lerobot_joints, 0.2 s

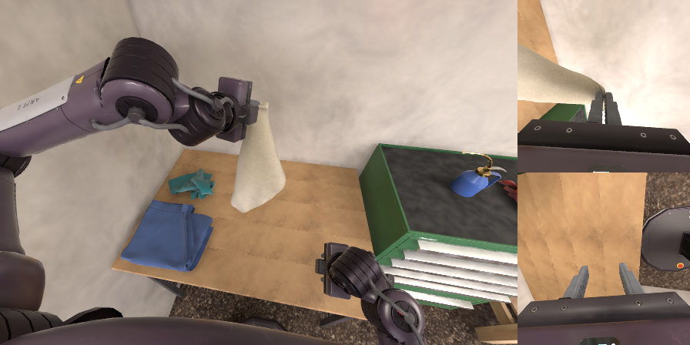R joints -29 12 -12 139 -29 -91 -44, 321 -152 1014, 30 1 -95, -95 0 -30, 50. L joints 93 50 -69 129 -71 -42 52, 546 81 1357, 88 -24 -40, 39 -11 92, 4. Torso joints 897. Base. Head 9 49. Camera 129 2 1605, 65 10 -75, 15 -99 -1
{"right_j1.pos": -29.2, "right_j2.pos": 12.0, "right_j3.pos": -11.9, "right_j4.pos": 138.7, "right_j5.pos": -29.5, "right_j6.pos": -91.0, "right_j7.pos": -43.7, "right_grip.pos": 45, "left_j1.pos": 92.6, "left_j2.pos": 50.3, "left_j3.pos": -69.2, "left_j4.pos": 129.1, "left_j5.pos": -71.1, "left_j6.pos": -42.1, "left_j7.pos": 52.1, "left_grip.pos": 3, "t1.pos": 896.7, "forward.pos": 0.0, "left.pos": 0.0, "turn_left.pos": 0.0, "pan.pos": 8.6, "tilt.pos": 48.7}

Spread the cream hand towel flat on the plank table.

{"right_j1.pos": -28.0, "right_j2.pos": 12.2, "right_j3.pos": -12.8, "right_j4.pos": 138.1, "right_j5.pos": -29.5, "right_j6.pos": -91.8, "right_j7.pos": -42.9, "right_grip.pos": 45, "left_j1.pos": 91.9, "left_j2.pos": 51.7, "left_j3.pos": -69.0, "left_j4.pos": 129.0, "left_j5.pos": -69.4, "left_j6.pos": -41.6, "left_j7.pos": 50.1, "left_grip.pos": 0, "t1.pos": 896.7, "forward.pos": -12.8, "left.pos": -24.9, "turn_left.pos": -0.1, "pan.pos": 8.7, "tilt.pos": 48.7}
